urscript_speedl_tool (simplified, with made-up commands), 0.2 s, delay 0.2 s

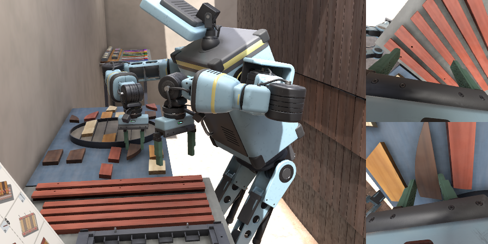R -196 553 1650, 0 100 -1, -100 0 -3, 47. L -30 450 1247, 0 100 0, -75 0 -66, 110. Base. Camera 583, 0 27 96, 100 2 0

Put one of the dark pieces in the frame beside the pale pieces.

right: speedl(in_tool([-0.079, 0.079, -0.056, -0.01, 0.00, 0.87]), a=5)
right: rq_move(166)
left: speedl(in_tool([0.000, 0.000, 0.000, 0.00, 0.00, 0.00]), a=5)
left: rq_move(0)
set_base([0.000, 0.000, 0.00])
